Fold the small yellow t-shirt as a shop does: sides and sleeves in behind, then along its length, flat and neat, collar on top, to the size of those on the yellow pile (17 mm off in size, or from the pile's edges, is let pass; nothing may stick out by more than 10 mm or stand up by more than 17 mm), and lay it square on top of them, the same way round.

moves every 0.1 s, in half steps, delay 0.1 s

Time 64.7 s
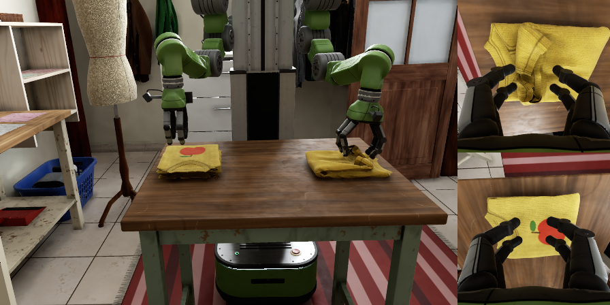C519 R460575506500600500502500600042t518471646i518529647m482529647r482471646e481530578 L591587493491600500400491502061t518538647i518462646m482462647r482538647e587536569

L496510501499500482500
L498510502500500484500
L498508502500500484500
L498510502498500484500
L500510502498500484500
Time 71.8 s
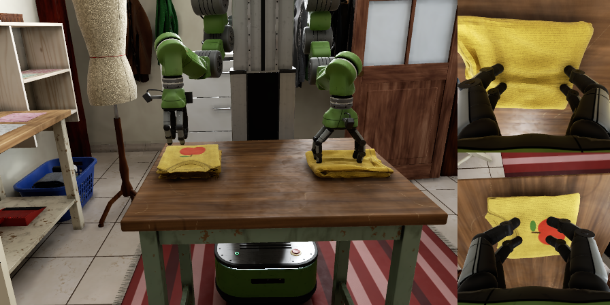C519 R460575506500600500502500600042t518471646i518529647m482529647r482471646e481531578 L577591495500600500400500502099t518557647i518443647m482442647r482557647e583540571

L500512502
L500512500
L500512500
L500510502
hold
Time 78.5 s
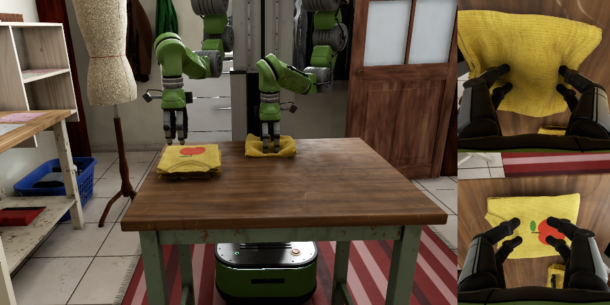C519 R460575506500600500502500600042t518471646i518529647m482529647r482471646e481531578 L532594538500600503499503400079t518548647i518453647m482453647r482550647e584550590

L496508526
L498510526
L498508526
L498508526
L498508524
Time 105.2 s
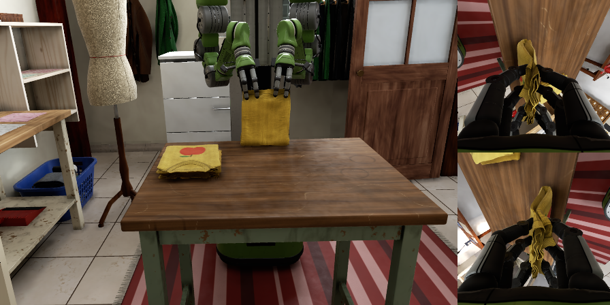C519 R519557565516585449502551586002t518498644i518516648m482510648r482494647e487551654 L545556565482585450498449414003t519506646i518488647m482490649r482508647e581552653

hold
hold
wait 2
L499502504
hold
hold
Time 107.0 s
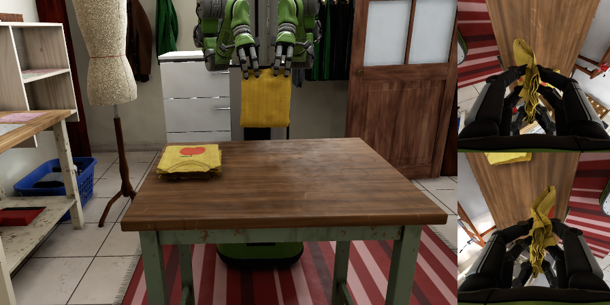C519 R519537565516585451502550587001t518498644i518516648m482510648r482494647e487531653 L545537565481585451498450414003t519506646i518488647m482491649r482508647e580532652

hold
hold
hold
hold
hold
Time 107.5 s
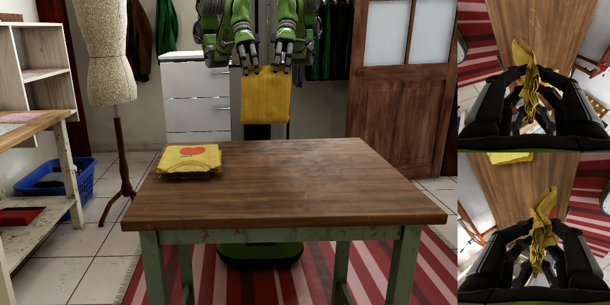C519 R519536565516585451502550587001t518498644i518516648m482510648r482494647e487530653 L545536565481585451498450414003t519506646i518488647m482491649r482508647e580530652

B502498500
B510494498
B520487496
B531481495
B539475494
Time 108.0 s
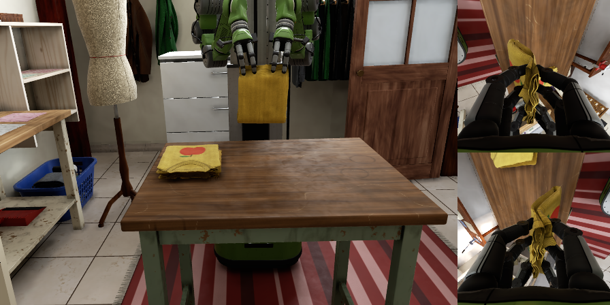C519 R516535561515585450503550586001t518498644i518516648m482510648r482494647e484530650 L541535561481585450497449414003t519506646i518488647m482491649r482508647e577530648

B546470492
B551467491
B553466490
B553466490
B551467491
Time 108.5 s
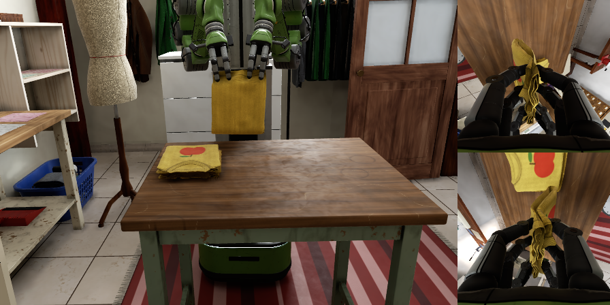C519 R490536531514585450506550587001t518498644i518516648m482510648r482494647e462530621 L516536530479585452494450414003t519506646i518488647m482491649r482508647e555530616

B547470492
B541474493
B533479494
B523485496
B513492498
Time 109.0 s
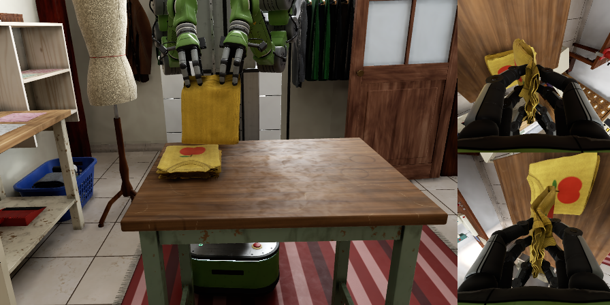C519 R473536512513586450508549587001t518498644i518516648m482510648r482494647e448530605 L499536511478585452492450414003t519506646i518488647m482491649r482508647e541530598

hold
hold
hold
hold
hold
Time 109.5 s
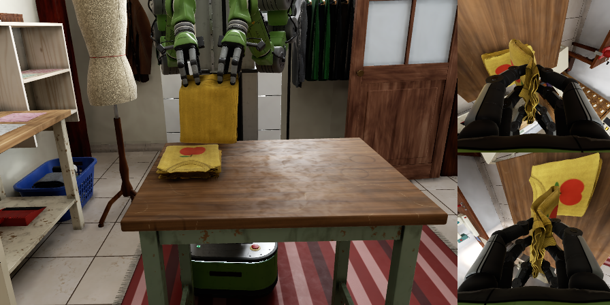C519 R473536512513585449508550586001t518498644i518516648m482510648r482494647e446530602 L498535510478585452492449414003t519506646i518488647m482491649r482508647e539530595

hold
hold
hold
hold
hold
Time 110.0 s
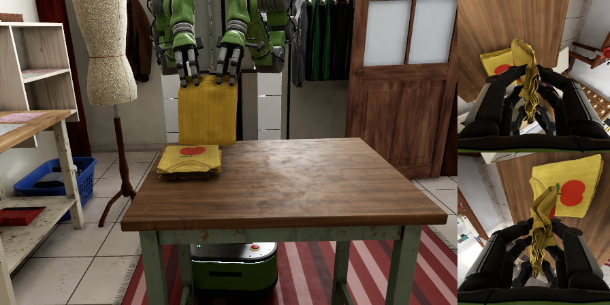C519 R472536511513585450508550586001t518498644i518516648m482510648r482494647e446530602 L498536509478585452492450414003t519506646i518488647m482491649r482508647e539530594

hold
hold
R495502505 L495502505
R492502513502498500500 L492502513502498500500
R489502517 L491502519
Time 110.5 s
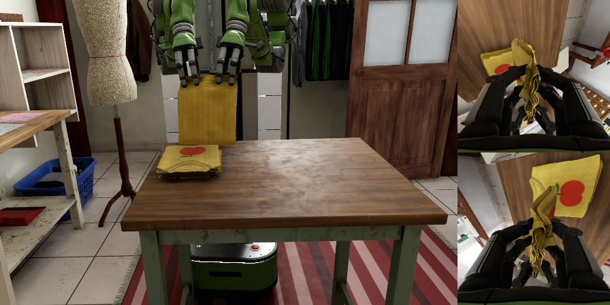C519 R471536512513586450508549587001t518498644i518516648m482510648r482494647e446530603 L497536510478585453492450414003t519506646i518488647m482491649r482508647e539530595

R487502518504498501500 L489502521504498501500
R487502520504498501500 L487502522504498499500
R485504520504498499500 L487502522504496499500
R485504522504496499500e497500510 L484504524504496501500
R484502524504496501500e497500508 L482504526506498501500
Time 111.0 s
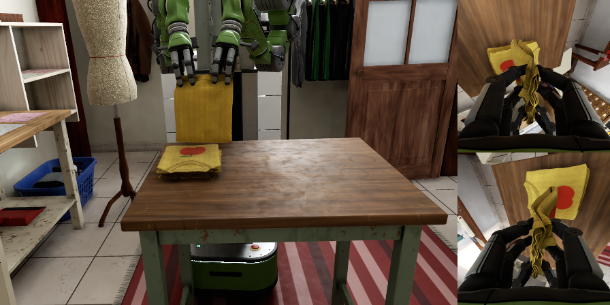C519 R468536517514587453506547588001t518498644i518516648m482510648r482494647e445529606 L494536516480587455494453412003t519506646i518488647m482491649r482508647e539530596

R482504524504496501500e497496510 L482504528506498501500
R482504524506496501500e497494510 L482502528504496501500
R482504526506498501500e498494512 L484504528504496499500e494498497
R482502526504498501500e498496510 L484504528506498499500e493498495
R482504524504496501500e498494512 L484502526506498501500
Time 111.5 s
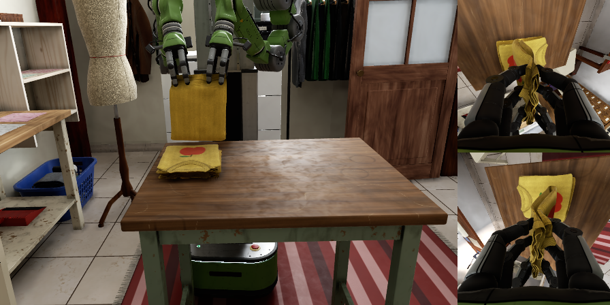C519 R463537523516589457503543590001t518498644i518516648m482510648r482494647e444530609 L489537523481589458497457410003t519506646i518487647m482491649r482508647e539529597

R485504522506496501500e498492510 L484502526504496501500
R485504522e498492510 L484504524504496501500
R487504522504498501500e500494510 L486504524504498501500
R487502520504496501500e501494506 L487504522504498499500
R487502518504496501500 L487504518504498499500
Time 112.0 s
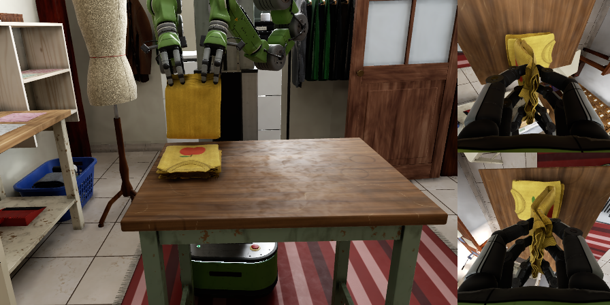C519 R459537529517590461500540592001t518499644i518516648m482510648r482494647e443530613 L485537529482590461500460408003t519506646i518487647m482491649r482508647e539528597

R488504514504498501500t500525483 L489504517504498501500
R492504513 L492502515e495500495
R497502508
hold
R500504502
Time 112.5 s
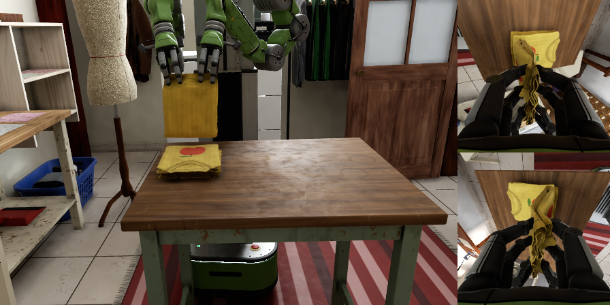C519 R457537532517591463499538593001t518499644i518516648m482510648r482494647e444530615 L483537533483591462501462407003t519506646i518487647m482491649r482508647e538528597

hold
hold
hold
hold
hold
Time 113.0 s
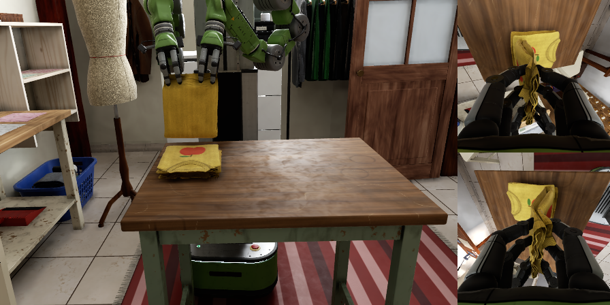C519 R456537532517591463499538593001t518499644i518516648m482510648r482494647e444530615 L483537532483591463501462407003t519506646i518487647m482491649r482508647e538528597

hold
hold
hold
hold
hold
R501502508 L500502510
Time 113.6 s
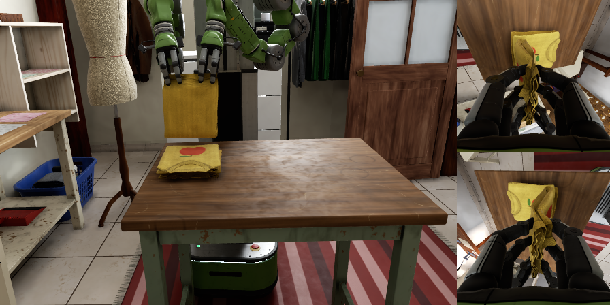C519 R456537532517591463499538593001t518499644i518516648m482510648r482494647e444530615 L483537532483591463501462407003t519506646i518487647m482491649r482508647e538528597

R502502516498500500500 L501502518
R501502522 L503502521498500500500
R501502522498500500500 L501502520
R503504521 L501504520498500500500
R503506519498500500500 L501504518
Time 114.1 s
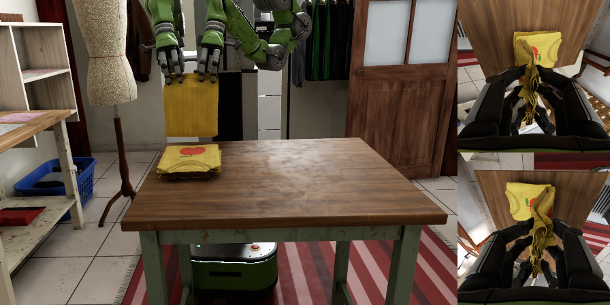C519 R457537536517591461499539592001t518499644i518516648m482510648r482494647e443531620 L483537537483591462501461408003t519506646i518487647m482491649r482508647e541529599

R501506518 L501506518498500500500
R500506516 L502506516
R500506514 L502506514
R502508512498498500500 L500508512498500500500
R501510508 L501510508
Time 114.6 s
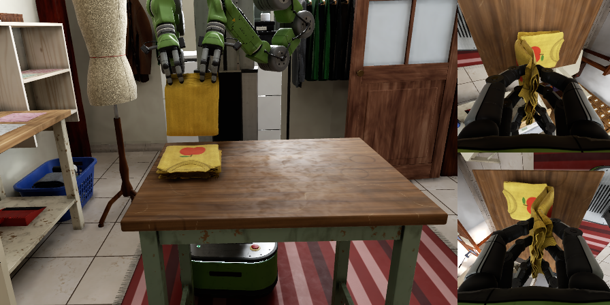C519 R457538541518590460499540592001t519499644i518516648m482510648r482494647e443532625 L483538541483590460501460408003t519506646i518487647m482491649r482508647e544530601

R501512504500500500500 L501512504
R501518504 L502518502
R500522502 L500522502
R500524502 L500524502
R502524502 L502524502
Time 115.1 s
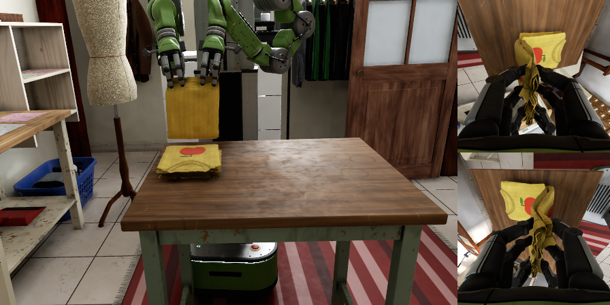C519 R457541542518590460499541591001t519499644i518516648m482510648r482494647e443534627 L483541542483590460501459409003t519506646i518487647m482491649r482508647e545532602

R502518500 L502518500
R500512498 L500512498502500500500
R500508490504500501500 L500508490504500501500
R501506482506500501500 L501506480506500501500
R502504474506500501500 L502504472508500501500
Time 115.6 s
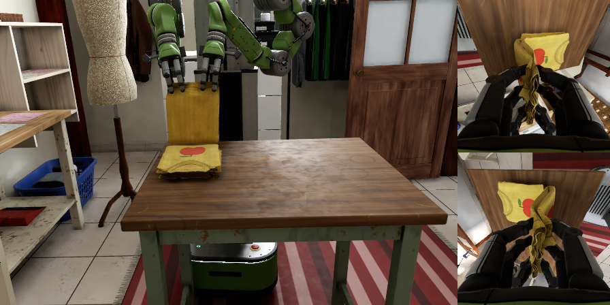C519 R457545541518590461499540592001t519499644i518516648m482510648r482494647e443536626 L483545541483590461501460408003t519506646i518487647m482491649r482508647e545534602

R501504468508500499500 L501502468508500499500
R499504464510500500500 L501504466508500499500
R499504465510500502500 L501504464510500502500
R501506468508500501500 L501506468510500502500
R501508470508500499500 L501508470508498499500
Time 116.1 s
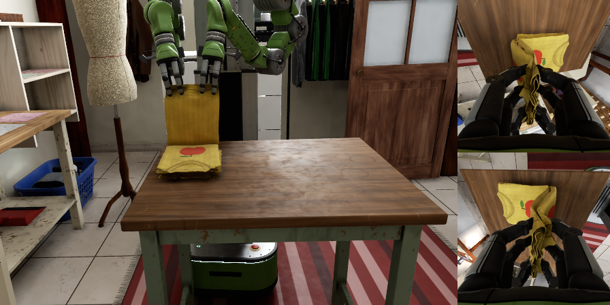C519 R457546531517594470498531595001t518499644i518516649m482510648r482494647e444532612 L483546531483594470501469405003t519506646i518487647m482491649r482508647e537532595

R500512472510500500500 L500512472508498499500
R500514472510502502500 L501516470510500502500
R501516470510500502500 L501518470510500502500
R503518470510500500500 L503518470510500500500
R501518470510500500500 L502518472510500500500
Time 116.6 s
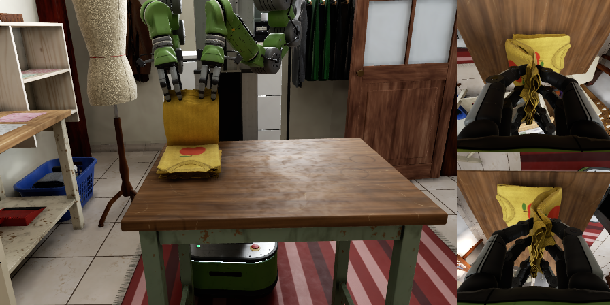C519 R457549523517596480498521598001t518499644i518516649m482510649r482494646e444529601 L483549523483596479501479402003t519506646i518487647m482491649r482508647e533530588

R500520472510500500500 L500518472512500502500
R500520474510500502500 L500520472512500502500
R502518476510500502500 L502518474510500502500
R502510484 L502512486506500501500
R501504496i500453467 L500506498
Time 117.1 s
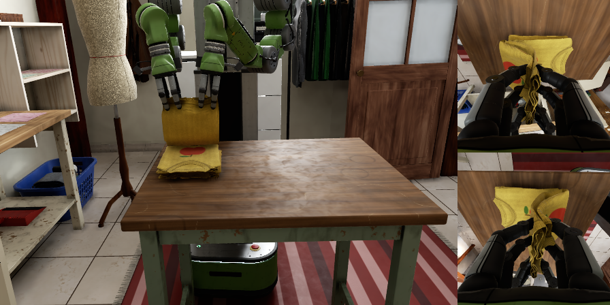C519 R457554516517598489498511599001t518499644i518516649m482510649r482494646e444526592 L483553516483598489501489401003t519506646i518487647m482491649r482507647e530529581

hold
hold
hold
hold
L500502498
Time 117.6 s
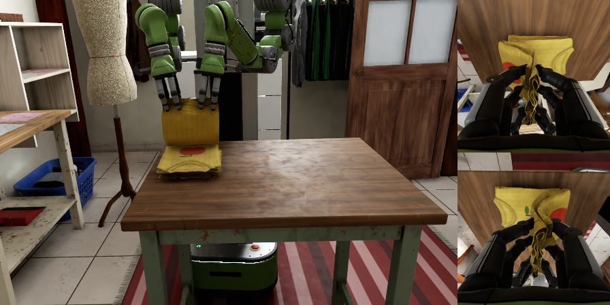C519 R457554515517598489499511599001t518499644i518516649m482510649r482494646e444526592 L483554516482598489501489401003t519506646i518487647m482491649r482507647e530529581

hold
hold
hold
R502512490506500499500 L500510490504500499500
R501520478512500500500 L499520478510500500500
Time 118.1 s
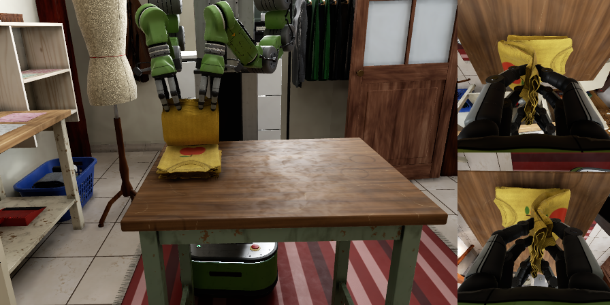C519 R457554515517598490498511599001t518499644i518516649m482510649r482494646e444527592 L483554515483598490501490401003t519506646i518487647m482491649r482507647e530529581

R500524472514502500500 L501526470514500500500
R500526472514502500500 L500526472514500500500
R500524474512500502500 L502524476514500502500
R501522478512500502500 L501522478512500502500
R501522480512500500500 L501522480512500500500
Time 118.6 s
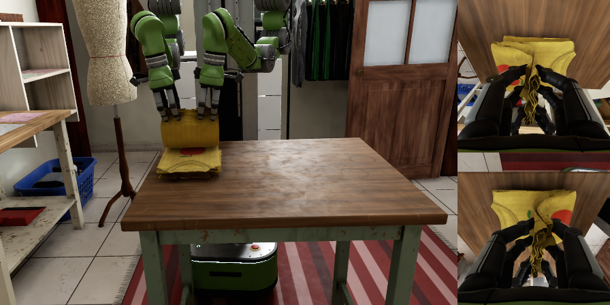C519 R457561507517598504499496600001t518499644i518516649m482511649r482494646e444523578 L483561507483598504501504400003t519506646i518487647m482491649r482507647e527526570

R501522480512500500500 L501522478512500500500r500477488
R501524478512500500500 L501524478514500502500
R501524478514500500500 L501526478514500502500
R501524480514500502500 L501524480512500500500
R501524482512500502500 L501524482512500500500
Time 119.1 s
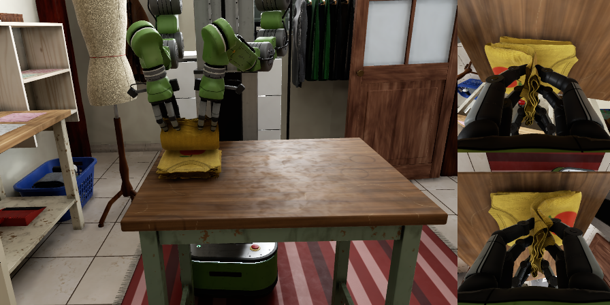C519 R457567501517597518499482598001t518499644i518516649m482511649r482494646e445520566 L483567501483597517501517402003t519506646i518487647m482491649r482507647e524524560

R500524484512500500500e500464462 L500524484512498500500e495492477
R500522484510500500500 L500522484512498502500e493486465
R500522486510500502500 L500522484512500502500t500485492i500525487m500530483r500475486
R500524488510500502500 L500522486510500500500t500486493i500523488m500527485r500477488
R500518486508500499500 L500520488508500499500
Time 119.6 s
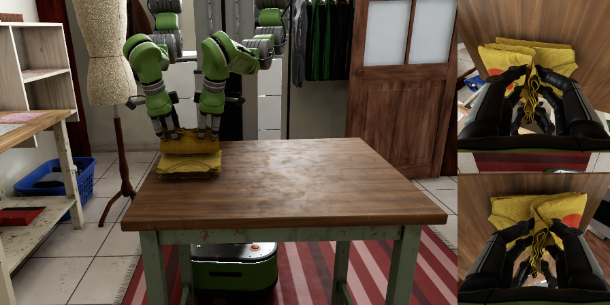C519 R457573497517595528499472596001t518499644i518516649m482511649r482494646e445516558 L483573497482595527501528404003t519506646i518487647m482491649r482507647e523522552

R502518490508502499500 L501520492508500501500
R501518492508502501500 L501518492508500501500
R501518492508500501500 L501518492508500501500
R501516494508500501500 L501516492508500499500
R499516494506500501500r500541469 L501516494508500499500
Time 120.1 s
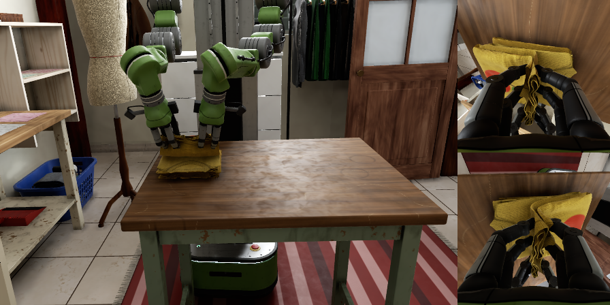C519 R457577494517592536499464593001t518499643i518516649m482511649r482495646e445514550 L483578494482592535501536407003t519506646i518487647m482491649r482507647e521520545

R499516494506500499500 L501514496506500501500
R501514496 L501514496504500501500
R501512496504500501500 L501512496504500501500
R500510498504500501500 L500512498504500501500
R500506500
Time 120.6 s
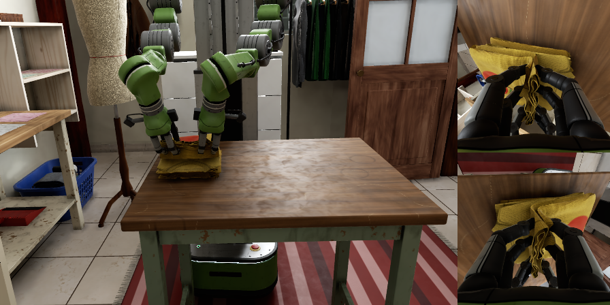C519 R456581492517590541499459591001t518499643i518516649m482511649r482495646e445513544 L483581493482590541501541409003t519506646i518487647m482491649r482507647e520518540

hold
hold
hold
hold
hold
hold
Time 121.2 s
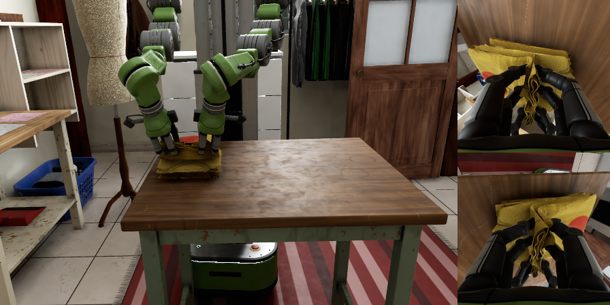C519 R456581492517589541499458591001t518500643i518516649m482511649r482495646e445512543 L483581493482589541501542409003t519506646i518487647m482491649r482507647e520518540

hold
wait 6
R502504500502500500500 L502504498502500500500
R503506496 L503506496
R503506494 L501506494502500500500
R503508494502500500500 L501508492
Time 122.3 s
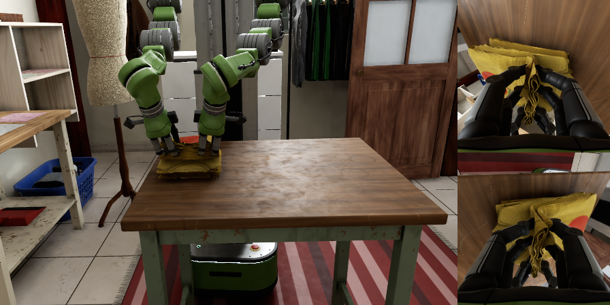C519 R457582492517589542499457590001t518500643i518516649m482511649r482495646e445512541 L483582492482589542501543410003t519506646i518487647m482491649r482507647e520517538

R501508492 L503508492502500500500
R501508492 L503508492
R503508492500500500500 L503506492
R503508492502500500500 L503506492502498500500
R501506492 L503508494
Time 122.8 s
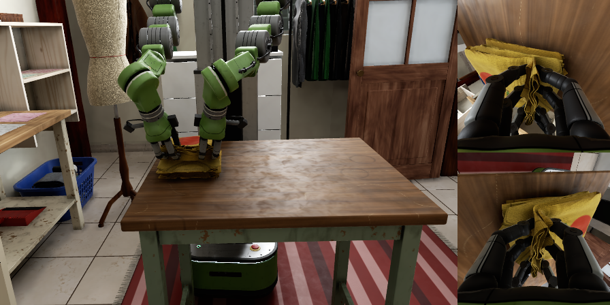C519 R457583489517588544499456590001t518499643i518517649m482511649r482495646e445510537 L483583490482588543501544410003t519506646i518487647m482491649r482507647e519515535

R501506494 L501508494
L501506496t500485492i500526487m500530483r500475486
Lt500482490i500530484m500534480r500471483
Lt500479488i500534481m500537476r500467480
Lt500476486i500537477m500541472r500464476
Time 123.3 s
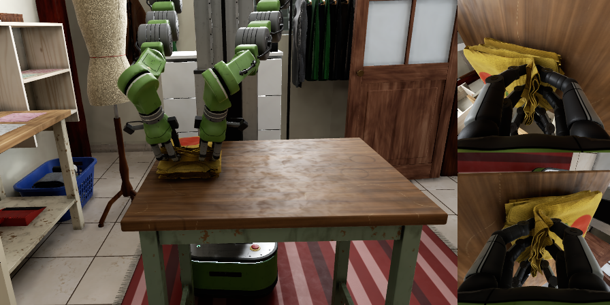C519 R457584488517588545499455589001t518499643i518517649m482511649r482495646e445508534 L483584488482588544501545411003t519506646i518487647m482491649r482507647e519513532

L502504500t500474484i500541474m500544468r500460472
R502506500t500524484 Li500540474r500461472
R502506500494498499500t500517489i500460475m500462474r500532478 L502504500494502499500t500481489i500533481m500535477r500469480
R502504502486498500500t500500498i500480490m500484490r500511493 L500504500486502498500t500497496i500515493m500514491r500490493
R501502504482500499500t500486503i500497497m500503497r500492500 L500502500482500499500t500510500i500499499m500496497r500507499
R501502504482500499500t500485503i500501498m500506498r500488501 L502502500482500499500t500511501i500496500m500492498r500511500
R502500500482500499500t500487502m500507499r500487501 L500502500482500499500t500510501i500494500m500492499r500511501
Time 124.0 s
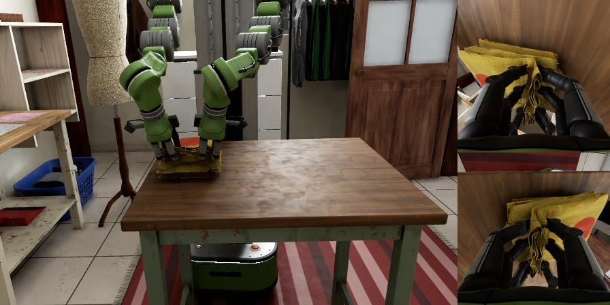C519 R457584488517592536499464593008t518490645i518514647m482512647r482491645e445515543 L483584488482592536501536407008t519511645i518487646m482489647r482510645e520519539

R502500500482500499500t500489502i500503500r500491501 L500500500482500499500t500508501m500493500
R500500502482500499500i500502500m500502500r500498500 L500498502482500499500t500507501i500496500m500498500r500502500
R499498504484500500500t500495501 L499498504484500500500t500503501i500499500
R502498502490500498500t500503499i500495498m500495498r500506498 L500498502490500500500t500492498i500510497m500510497r500490497
R502500498t500513496i500484495m500485495r500514495 L500500498t500482494i500523491m500522491r500477491
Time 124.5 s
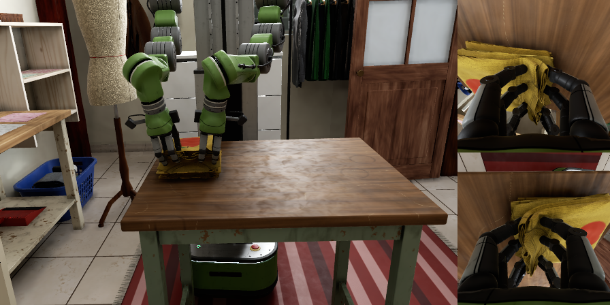C519 R457583487517596522499478597023t518479647i518518646m482518646r482482646e445522551 L483584487483596522501522403023t519521647i518482646m482482646r482518646e521525546

R501502494t500520492i500475489m500476489r500523489 L501502494t500474488i500533482m500533482r500467482
R499502494t500519492i500475488m500477489r500523489 L501502492t500482492i500524488m500524488r500476488
R499502494t500511496i500485493m500486494r500514494 L501502494t500490496i500515494m500516493r500485494
R501502496t500505499i500490497m500492498r500508498 L501502496t500494498i500509497m500510497r500491497
R501502496t500503499i500494498m500496499r500505499 L501500494t500497499i500506498m500507498r500495498
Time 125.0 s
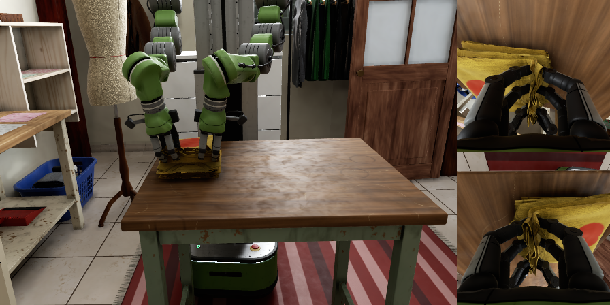C519 R457583486517596521499479598004t518490644i518510644m482509643r482491643e445521550 L483583485483596521501521402004t519511644i518491644m482490644r482509644e521524545

R501502494t500502500i500496499m500498500r500503500 L501500494t500498499i500503499m500504499r500497499
Rt500501500i500497499m500499500r500501500 Lt500499500i500502500m500502500r500499500
Rt500500501i500498500m500500501r500500501 L500504500t500500501i500500501m500501501r500500501
Ri500499500m500501500r500499500 Lt500500501i500499501m500500501r500501501
Rm500501500r500499500
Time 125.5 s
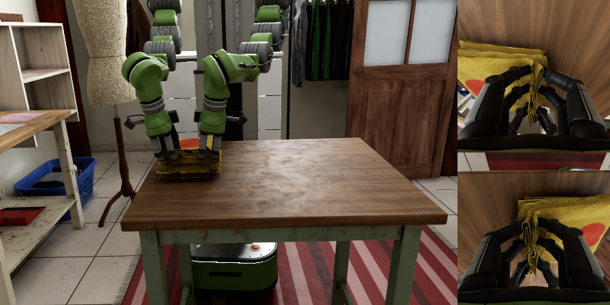C519 R457583485517596521499479598008t518487646i518511645m482510645r482489645e445521549 L483583484483596521501521402007t519512646i518490645m482489646r482511645e521524544

Rt500501500i500499501m500501501r500499501
Li500500501
Ri500500501m500501501r500499501
Ri500499500 Li500499501m500499500r500500501
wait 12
Rt500502499i500498499m500499499r500502499 Li500501500m500502500r500498499
Rt500511496i500486494m500486494r500514494 Lt500490496i500513494m500514494r500486494
Rt500521490i500472485m500473485r500528485 Lt500480490i500527485m500528485r500472484
Rt500529482i500461472m500463474r500538474 Lt500471483i500538473m500539473r500462473
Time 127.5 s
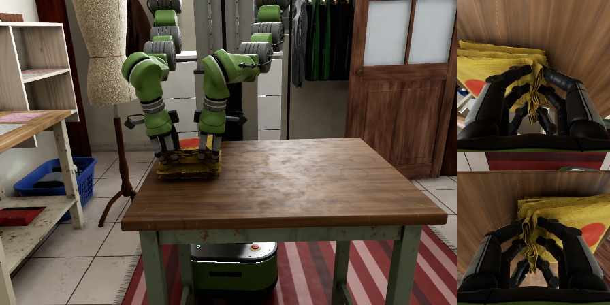C519 R457583485517596521499479598006t518488646i518511646m482509645r482490645e445521549 L483583484483596521501521402005t519511646i518490645m482490646r482510646e521524544

Ri500460472m500463474 L502500502i500538473m500539473
R500502500
Rt500526484
R500502502 L499504504
R501502506 L499502506
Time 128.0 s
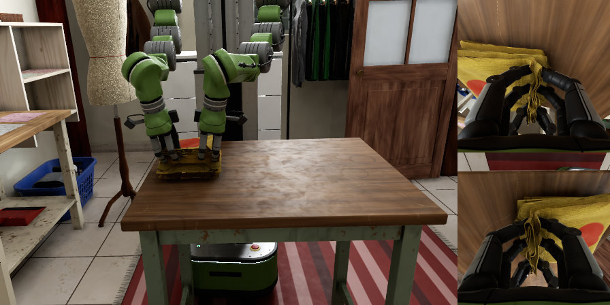C519 R457583485517596521499479598002t518492645i518510645m482508645r482491645e445521549 L483583485483596520501521402003t519509645i518491645m482491645r482509645e521524544

R501502508 L501502508
R500502510 L501502508
R500504510 L501502508
R500504510 L500502510
R500502510 L500504510
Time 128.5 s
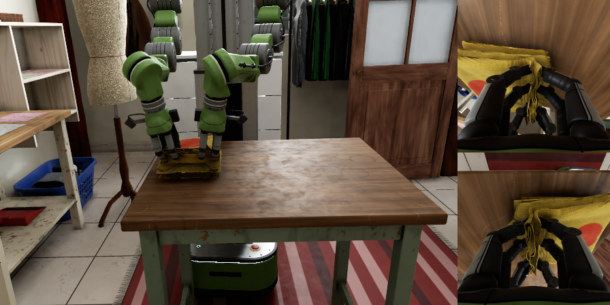C519 R457583487517596521499479598002t518492645i518510645m482508645r482491645e445522551 L483583486483596520501521402002t519509645i518491645m482491645r482509645e522525546

R500504510 L500504510
R502504510 L500502510
R502502510 L501502508
R500504510 L501502508
R500504510 L501502508
